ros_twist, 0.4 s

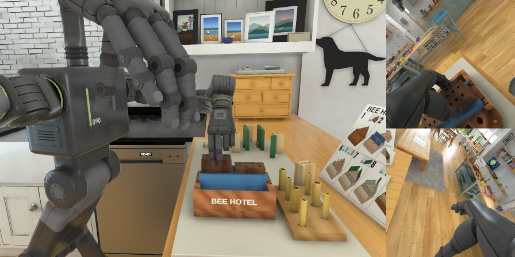R 457 -438 365, 0 0 -100, 97 -24 0, 96, tips 15 -12 123, 21 106 124, 4 106 125, -13 107 122, -28 104 102. L 419 34 149, 3 -1 -100, -15 99 -1, 42, tips 19 -20 126, 21 -78 127, 3 -77 128, -10 -40 66, -22 -39 60. Base. Camera 595 -672 404, -32 92 -23, 95 32 -2

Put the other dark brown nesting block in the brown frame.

right_twist: {linear: {x: 0.000, y: 0.000, z: 0.000}, angular: {x: 0.00, y: 0.00, z: 0.00}}
right_gripper: {position: 0.096}
right_thumb: {thumb_x: 0.000, thumb_y: 0.000, thumb_z: 0.000}
right_index: {index_x: 0.000, index_y: 0.000, index_z: 0.000}
right_middle: {middle_x: 0.000, middle_y: 0.000, middle_z: 0.000}
right_ring: {ring_x: 0.000, ring_y: 0.000, ring_z: 0.000}
right_little: {little_x: 0.000, little_y: 0.000, little_z: 0.000}
left_twist: {linear: {x: -0.001, y: 0.000, z: -0.025}, angular: {x: 0.00, y: 0.00, z: 0.00}}
left_gripper: {position: 0.027}
left_thumb: {thumb_x: 0.000, thumb_y: 0.000, thumb_z: 0.000}
left_index: {index_x: 0.000, index_y: 0.000, index_z: 0.000}
left_middle: {middle_x: 0.000, middle_y: 0.000, middle_z: 0.000}
left_ring: {ring_x: 0.000, ring_y: 0.000, ring_z: 0.000}
left_little: {little_x: 0.000, little_y: 0.000, little_z: 0.000}
cmd_vel: {linear: {x: 0.000, y: 0.000}, angular: {z: 0.000}}
